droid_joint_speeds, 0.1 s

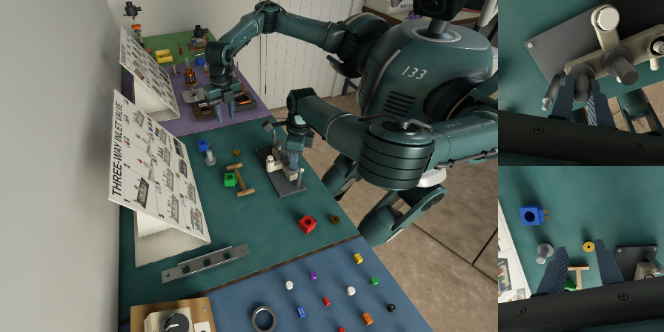R joints 104 51 -103 97 -82 87 -55, 481 -259 131, 0 0 -100, -99 -17 0, 34. L joints 101 9 -105 109 -84 74 -119, 335 -32 74, 0 0 -100, -60 -80 0, 17. Torso joints 397. Base. Camera 636 442 617, -22 -67 -71, -94 34 -3

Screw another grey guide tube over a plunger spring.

[0.00, 0.00, 0.00, 0.00, 0.00, 0.00, 0.00, 0.69, -0.06, -0.07, 0.06, -0.04, -0.06, 0.14, -1.97, 0.90, 0.000, 0.000, 0.000, 0.00]
